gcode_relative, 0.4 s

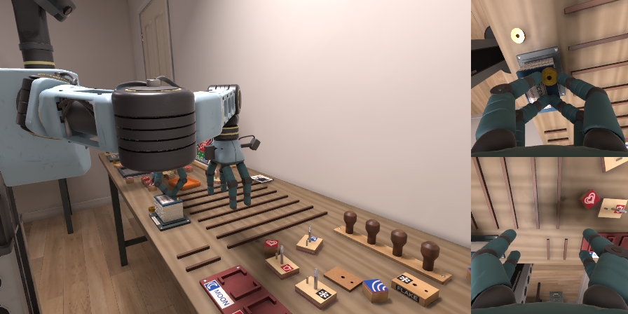R 392 -272 126, -1 1 -100, 0 -100 -1, 94, tips 19 -55 131, 19 55 131, -19 55 131, -19 -55 131. L 325 -42 83, 0 0 -100, 98 -22 0, 17, tips 18 16 130, 19 -17 130, -19 -5 127, -19 5 127. Base. Camera 90 -822 357, 50 84 -22, 85 -52 -4

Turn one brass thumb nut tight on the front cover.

T1 G91 G1 X0.0 Y0.0 Z0.0 A0.0 B0.0 C0.0 S94.4
T2 G91 G1 X-4.7 Y1.7 Z0.2 A0.0 B-0.1 C-14.3 S1.3
T2 M100 (thumb) 0.0 -0.9 0.2
T2 M100 (middle) 0.0 1.1 1.1
T2 M100 (ring) 0.0 -0.1 1.0
